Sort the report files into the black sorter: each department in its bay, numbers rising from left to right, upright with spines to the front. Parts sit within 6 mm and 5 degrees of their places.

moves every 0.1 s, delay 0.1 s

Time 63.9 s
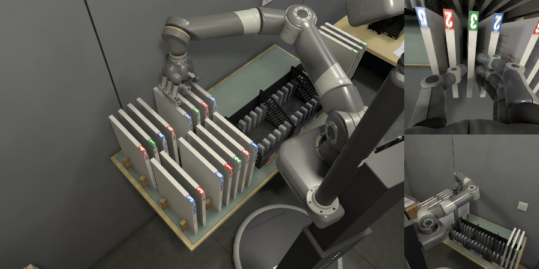C555 R475735461496600496426494433021t500477676i530521678m500521678r470522678e576671477

R500506500
Rt500499500
Rm500501500r500501500
hold
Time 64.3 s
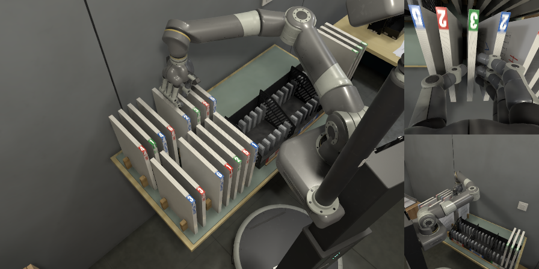C555 R475737461495600495426493433020t500477676i530521678m500521678r470521678e576672477

Ri500501501
Rt500503500i500497500m500497500r500496500
R502503501t500504500i500496500m500496500r500495500
R503505502i500495500
R502504502t500504500i500496500m500496500r500495500
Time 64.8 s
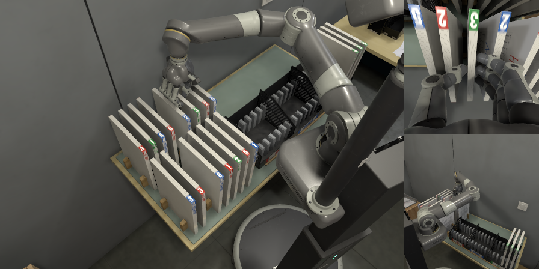C555 R475738461495600495426493433016t500479675i530519678m500519678r470518678e576672477

Rt500498501i500495500m500496500r500500499
R500503501500500500500t500502499i500498499m500499499r500497499
Rt500511496i500495498m500495498r500494498
Rt500519492i500491496m500492497r500490497
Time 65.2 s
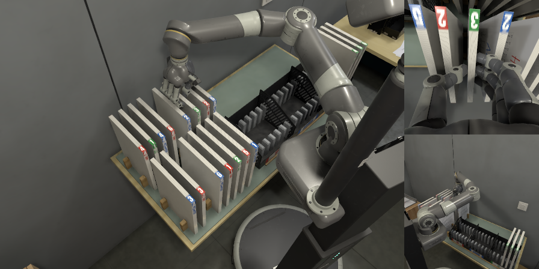C555 R475738461496600496426494433013t500481675i530516678m500517678r470517678e576672477

Rt500520491i500490496m500490496r500489496
R500502500i500489496r500488496
R500501500
R500496500e499501500
R500490500e499497499
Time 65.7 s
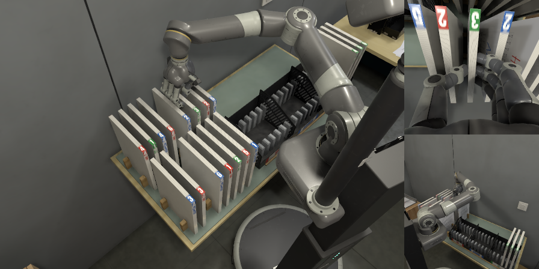C555 R475738461495600495426494433010t500483675i530516678m500516677r470516678e576672478

R499478499e499489497
R499470498500500501500e499484496
R499471498e500485496
R500480500
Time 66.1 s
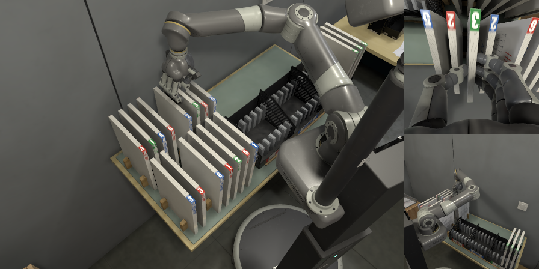C555 R475729461495600495426493433010t500483675i530516678m500516677r470516678e576669477

R500489500
hold
hold
hold
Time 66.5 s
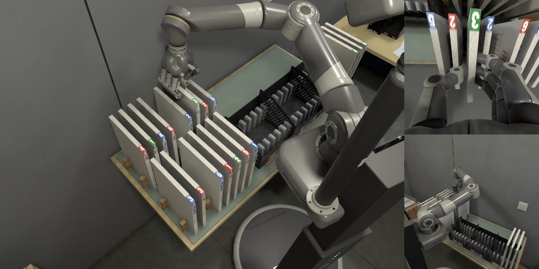C555 R475725461495600495426493433010t500483675i530516678m500516677r470516678e576666476

R500487500
R501473500
R501460500500500501500e501480493
R501452500e500477491
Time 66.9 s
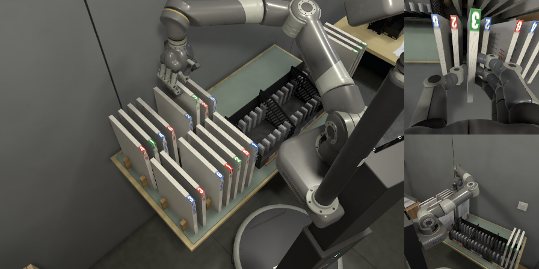C555 R475718461494600495426493433010t500483675i530516678m500516677r470516678e576662475

R500445501499500500500e497470486
R500440500e495465482
R500438499e494464479
R501437499e493464476
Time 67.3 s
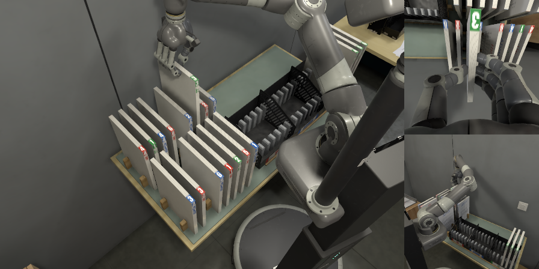C555 R475693461494600494426491433010t500483675i530516678m500516677r470516678e575650469

R501437500e492465473
R503439501e491467471
R507444503e495470472
R513452505e501475477
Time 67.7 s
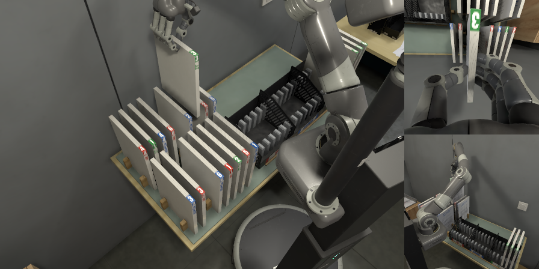C555 R476667461494600494426491433010t500483675i530516678m500516677r470516678e572635458

R524466510e513481488
R534480515e527487498
R545493520e541493507
R551502522e550497511
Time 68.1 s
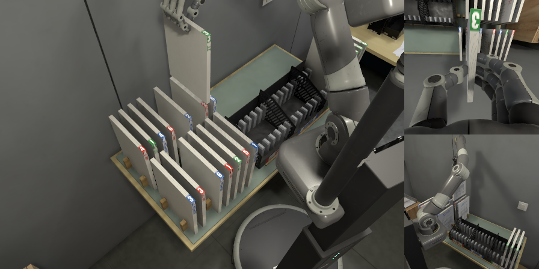C555 R487654466493600494426491433010t500483675i530516678m500516677r470516678e578626452

R555510523e555501512
R557514523e556505511
R557516523e555507508
R557516524e553508504
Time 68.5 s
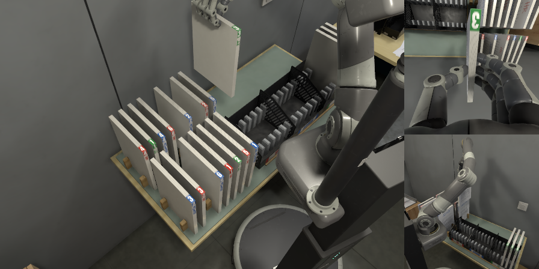C555 R511659476493600495426491433010t500483675i530516678m500516677r470516678e602627458

R557516524e551509501
R557516524e549509497
R556516524e546509494
R556516523e544509491
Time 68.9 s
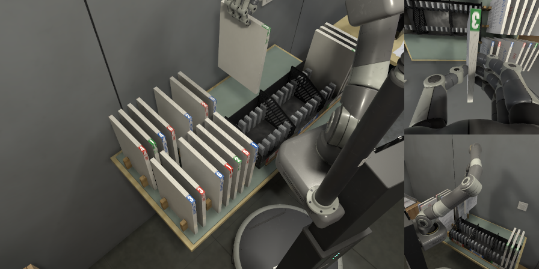C555 R536666487493600495426491433010t500483675i530516678m500516677r470516678e625631459

R556516523e542509489
R556516523e539509487
R557516524e536508485
R556516524e533508484
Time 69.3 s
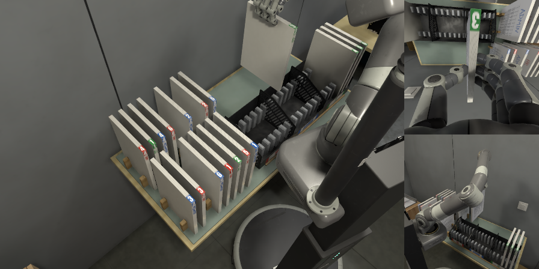C555 R561673497493600494426491433010t500483675i530516678m500516677r470516678e644636455

R556516524e530507484
R556516523e527507484
R556515523e524507485
R556515524e520506486
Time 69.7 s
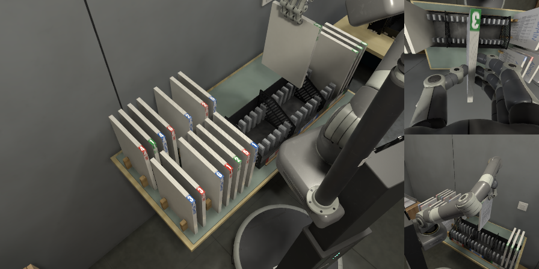C555 R585681508493600494426491433010t500483675i530516678m500516677r470516678e658640448

R556515524e517505487
R556515523e515506489
R555516523e513506491
R555517523e511507494
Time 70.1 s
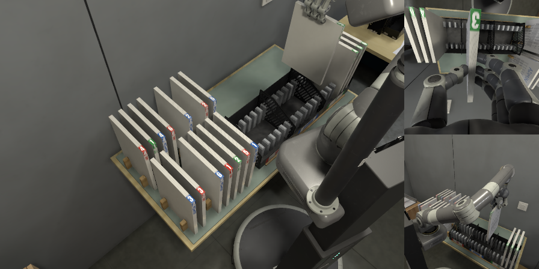C555 R610688519493600494426491433010t500483675i530516678m500516677r470516678e667643443

R552518522e510509496
R547521520
R537525516
R527526511
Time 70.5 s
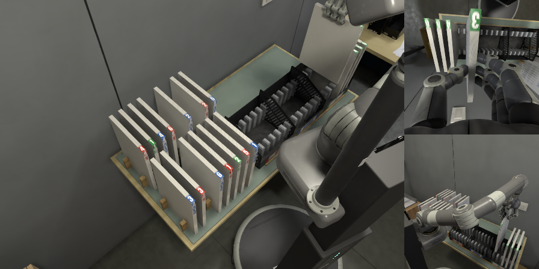C555 R632697528493600494426491433010t500483675i530516678m500516677r470516678e671647441

R516523507e508516501
R508519503
R503512501
R500506500
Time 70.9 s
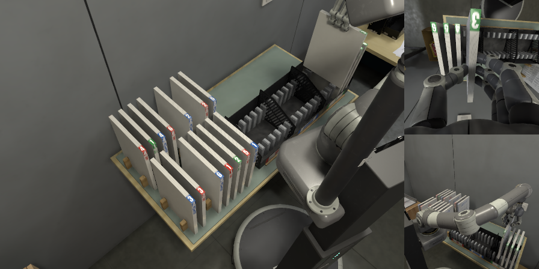C555 R639708531494600494426491433010t500483675i530516678m500516677r470516678e674654442

hold
hold
hold
R499502501501499500500
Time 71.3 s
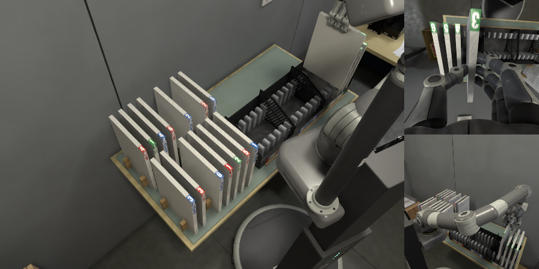C555 R639709531494600494426492433010t500483675i530516678m500516677r470516678e675654442

R499506502
R498509504
R496509505
R496509504
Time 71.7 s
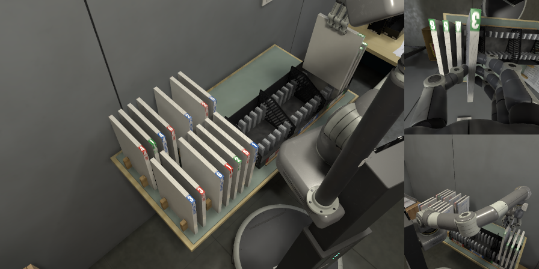C555 R638712532494600495427492432010t500483675i530516678m500516677r470516678e675656443

R498508502
R500505500
R500501500500499501500
hold
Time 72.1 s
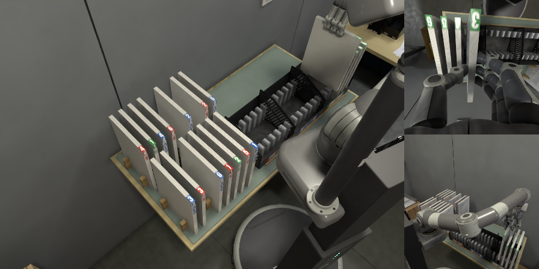C555 R638715533494600495427492432010t500483675i530516678m500516677r470516678e675658444

R500498499500500500500
R500500499
R500507499e504508500
R499516499501500500500i500488495m500490497r500488495
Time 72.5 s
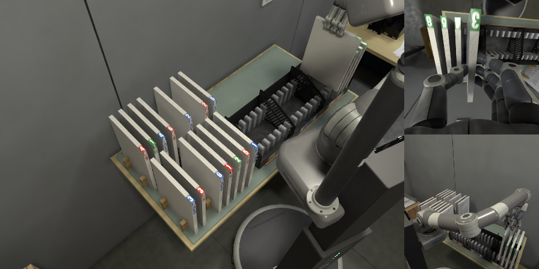C555 R638716533494600495427492432010t500483675i530516678m500516677r470516678e675658444

R499525499
R499530499501501500500
R497532497501501499500e508521499
R495530495501500498500e507519499
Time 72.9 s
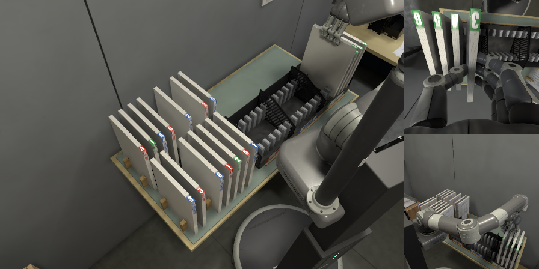C555 R637728533494600496426493433010t500483675i530516678m500516678r470516678e678665444

R496522496e504513501
R498513498
R499507499500500499500
R499504499
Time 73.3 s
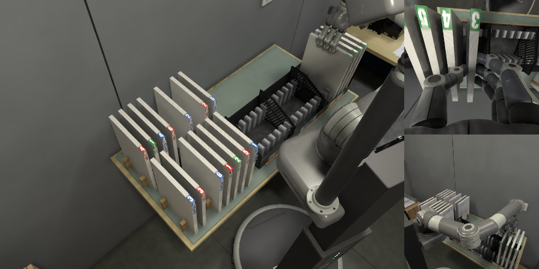C555 R636736532496600497426495433010t500483675i530516678m500516678r470516678e680671444

hold
R499501499
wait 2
R499502499t500510496i500494498m500495498r500494498
Rt500501500i500499500m500499500r500499500
Rt500499500i500502500m500502500r500502500
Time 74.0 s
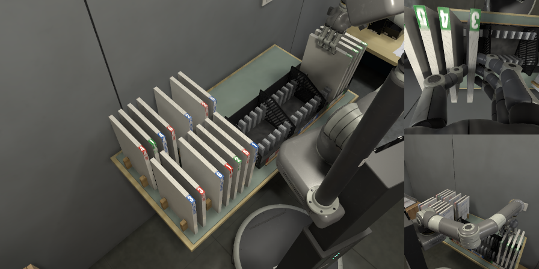C555 R636737532496600497426495433011t500482675i530516678m500516678r470516678e680671444

Rt500498500i500503500m500503500r500503500
Rt500498500i500503500m500503500r500503500
hold
Rt500498500
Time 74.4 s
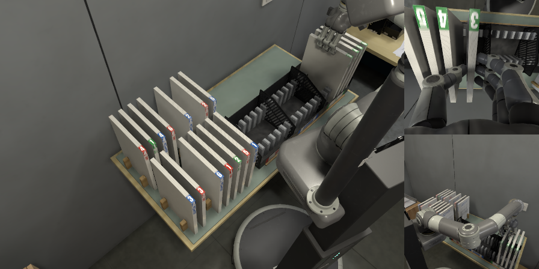C555 R636737531497600497426496432016t500479675i530519678m500519678r470519678e680671444

Rm500501500
R500498500
R500492500
R497485498
R492479492i500501500m500501500r500502500
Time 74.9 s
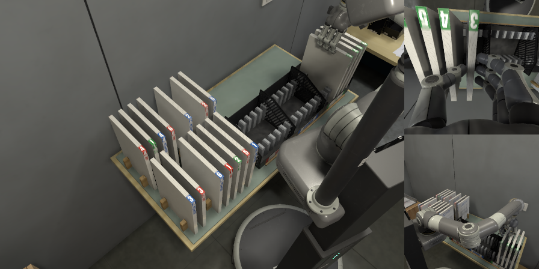C555 R636735531497600497426495433019t500478675i530519678m500520678r470519678e680670444

R484479483t500501500e502491493
R474484474e505496491
R464489465t500500501i500501500m500501500e506498490
R457492459t500499501i500501500e505499492
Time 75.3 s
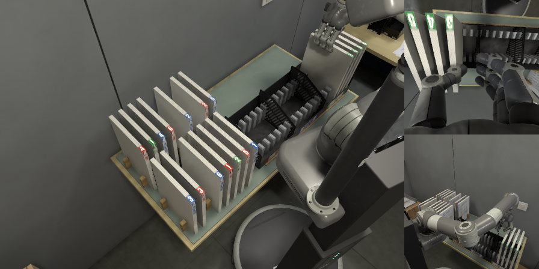C555 R627727523496600497426495433019t500478675i530520678m500521678r470521678e681666441

R455496455e504502495
R454499455t500499500i500501500e503505499
R454500455e500507504
R453500455e498508508
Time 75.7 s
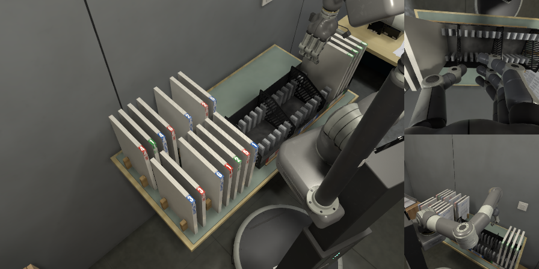C555 R607725503497600498426496433021t500477676i530521678m500521678r470521678e682667439

R453500454e494509513
R453500454e491509517
R453500455e486508522
R453500455e481509527
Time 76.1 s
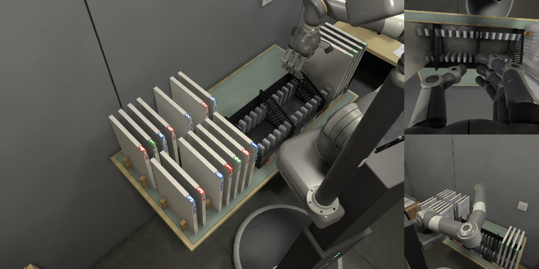C555 R587725483497600498426496433021t500477676i530521678m500521678r470521678e680670444

R453501455e477509530
R453501455e471508533
R453500454498500502500e463508535
R453500454e457508536
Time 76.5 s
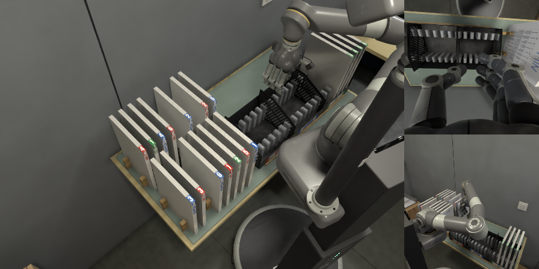C555 R567725463497600497426496433021t500477676i530521678m500521678r470521678e669672457

R453500455e448505536
R452500455e440506536
R453500454e434505532
R453500454e428502526
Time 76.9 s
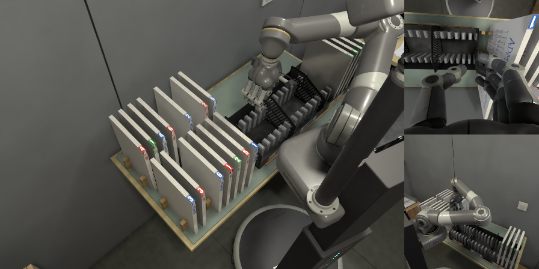C555 R547725443496600497426495433021t500477676i530521678m500521678r470521678e646673473

R453500454e425500520
R452500454e424500514
R453502455e424501507
R455507457e428503501
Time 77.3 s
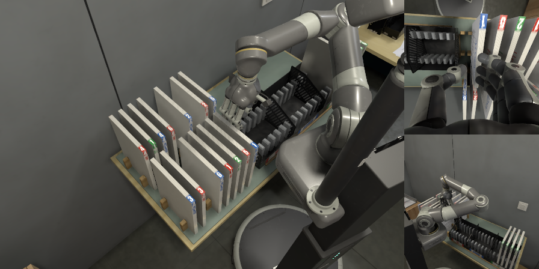C555 R527725423496600497426495433021t500477676i530521678m500521678r470521678e613672481

R462511463e439504496
R471511472e455507495
R481509481
R489507489
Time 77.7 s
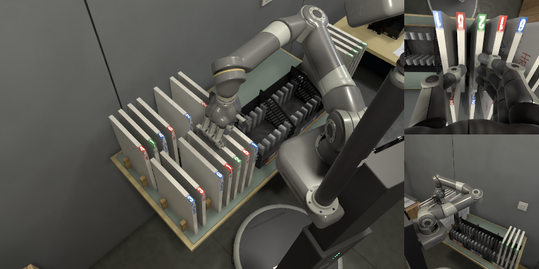C555 R512730409496600497426495433021t500477676i530521678m500521678r470521678e586673480

R494504495
hold
hold
hold
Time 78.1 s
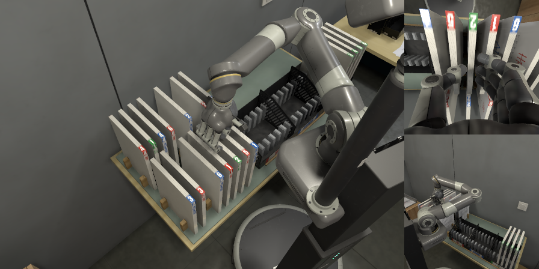C555 R510731407495600496426494433021t500477676i530521678m500521678r470521678e582674479

R498504498
R496508497
R497511498
R499511500
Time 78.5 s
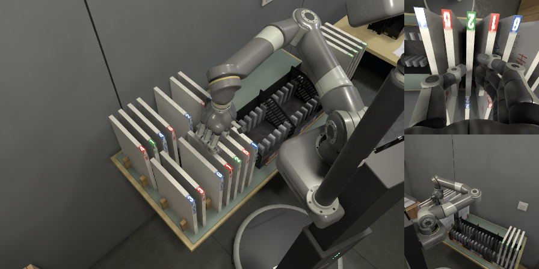C555 R509734406495600496426494433021t500477676i530521678m500521678r470521678e581675479

R500510500499500500500
R500508500r500501500e501508502
R500506500500500500500e500505501
Rm500502501e498504500
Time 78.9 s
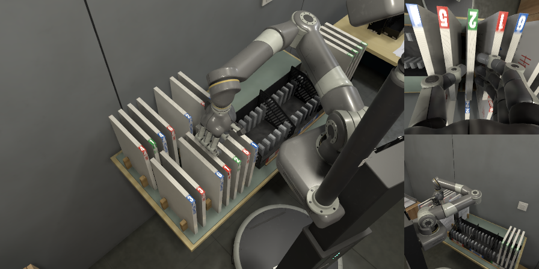C555 R509737406495600495426493433020t500477676i530520678m500520677r470520678e581678480

R499504499i500502501r500503501
hold
Ri500503501m500503501
Rm500504501r500504501
Rt500504500i500498501m500498501r500498501
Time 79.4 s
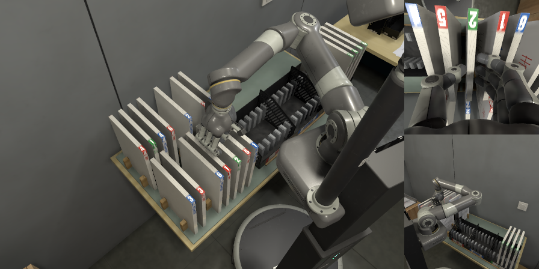C555 R509737406495600494426492433020t500477676i530520678m500520678r470520678e581679480

R500505500t500505500i500496501m500496501r500497501
R501507501r500496500
Rt500505500i500495500m500495500r500495500
Rt500501500i500499500m500499500r500499500
R500505500t500508497i500495498m500495498r500496499
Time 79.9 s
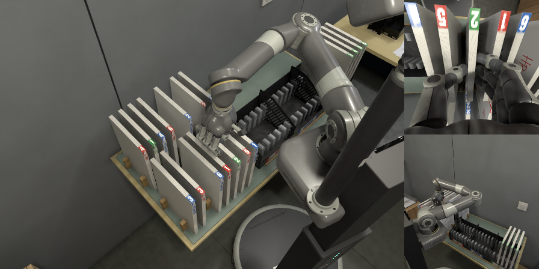C555 R509738406494600494426492433013t500480676i530517679m500517679r470517678e582679480

Rt500516493i500492496m500492496r500493497
Rt500522489i500489495m500489495r500489495
Rr500490496
Rt500521490i500489496m500489496r500490496
hold
R499498499t500521491
R499491499
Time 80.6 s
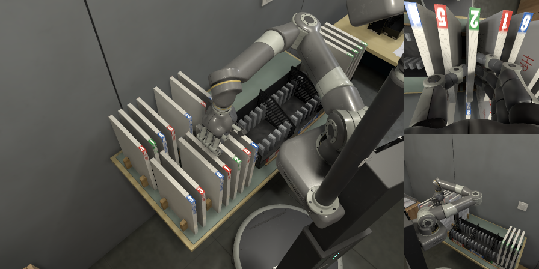C555 R509738406494600494426492433010t500482675i530515678m500515678r470515677e582680480

R498480498
R499471498e497484497
R500472499500500500500e499488498
R500479500
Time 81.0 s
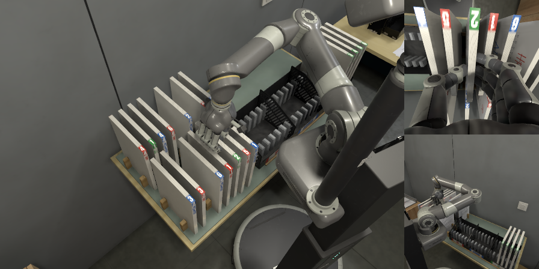C555 R509731406495600495426493433010t500482675i530515678m500515678r470515677e581675479

R500489500500500500500
hold
hold
hold
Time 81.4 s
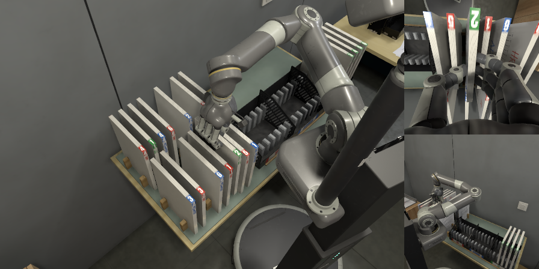C555 R509726406495600495426493433010t500482675i530515678m500515678r470515677e581672479

hold
hold
hold
hold
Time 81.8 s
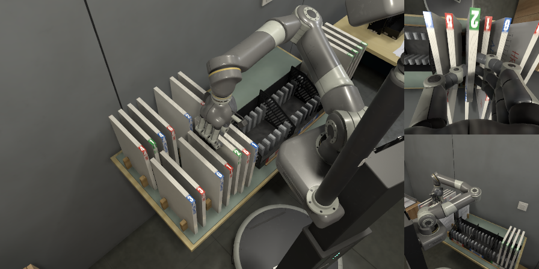C555 R509726406495600495426493433010t500482675i530515678m500515678r470515677e581672479

hold
hold
R500486500
R500471500500500501500
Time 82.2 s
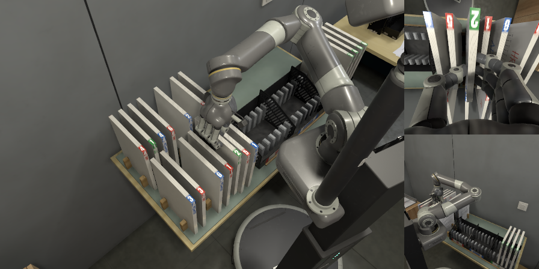C555 R509725406495600495426493433010t500482675i530515678m500515678r470515677e581672479

R501458500e503479495
R502450500e503476494
R500443500e503468490
R499438500e504461486
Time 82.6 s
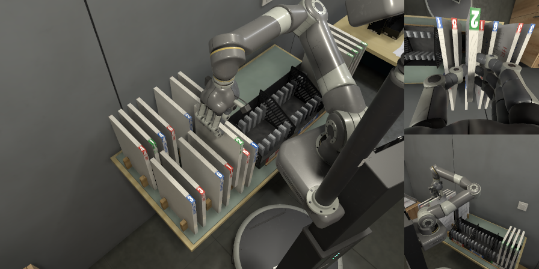C555 R509706406494600495426492433010t500482675i530515678m500515678r470515677e582663477

R500435500e505459483
R501434500e506459481
R501435501e508459479
R503438502500500500500e511461477
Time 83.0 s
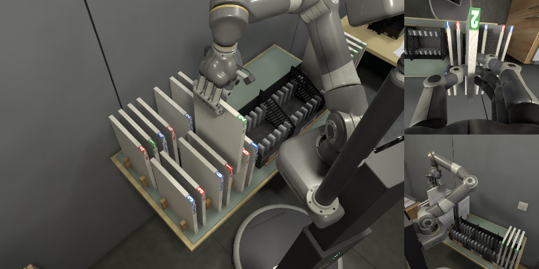C555 R509677406494600495426492433010t500482675i530515678m500515678r470515677e584646470

R508446506e517466479
R514456513e523473483
R523469522e531484492
R531483530
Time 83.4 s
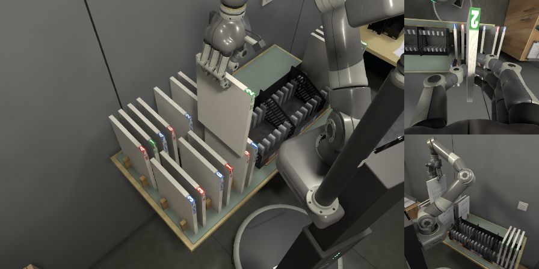C555 R513656410493600494427491433010t500482675i530515678m500515678r470515677e592632461

R538496537
R543506541e553511507
R545512543e556516507
R546515545e558516501
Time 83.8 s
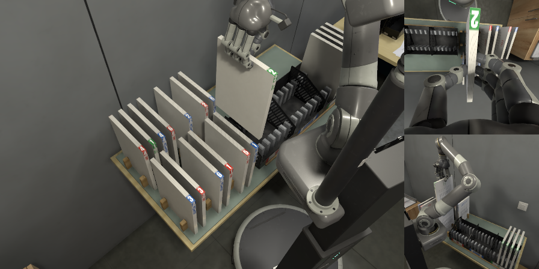C555 R530655426493600494427491433010t500482675i530515678m500515678r470515677e612633463

R547516545e559516495
R547516544e557514489
R546516544e555512483
R546516544e552510479
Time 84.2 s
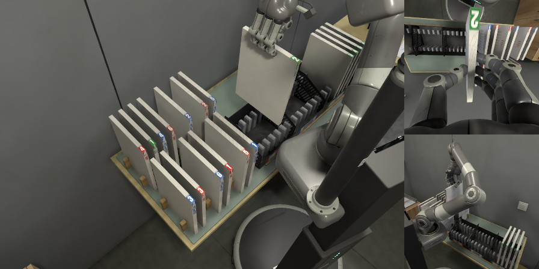C555 R551662446493600494427491433010t500482675i530515678m500515678r470515677e638641462

R546516544e547508476
R547516544e543505471
R547516545e540493460
R546516545e533486457
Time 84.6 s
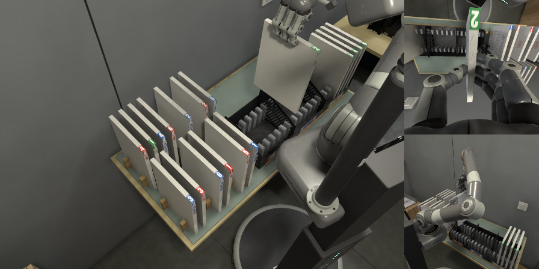C555 R571669465493600494427490433010t500482675i530515678m500515678r470515677e659646452

R546516544
R546516544
R546516545e514503485
R547516545e511505490
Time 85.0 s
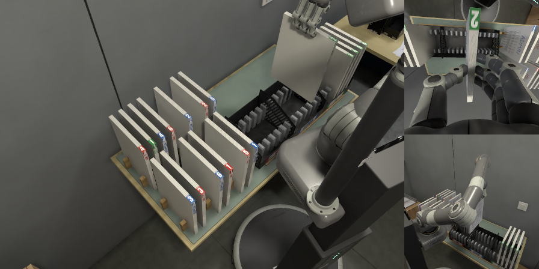C555 R591676485493600494427491433010t500482675i530515678m500515678r470515677e671643438

R547516544e507504493
R546516544e504503497
R545517544e502503501
R544520543e500505505
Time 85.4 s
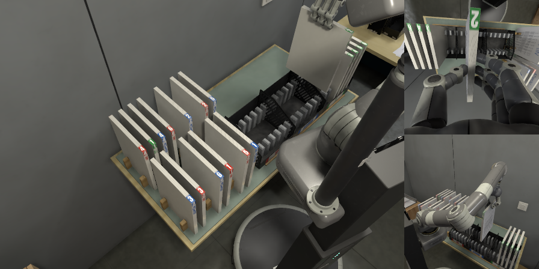C555 R611683504493600494427491433010t500482675i530515678m500515678r470515677e674645435

R540524539e501510508
R535529534e502514510
R526534526e505519509
R518537519e507522508
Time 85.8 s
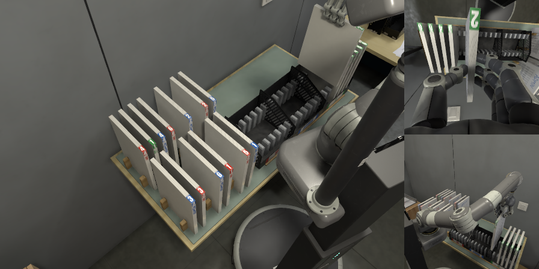C555 R628694520493600494426491433010t500482675i530515678m500515678r470515677e674649438

R510532511e507520506
R504525505
R501516502
R500508500
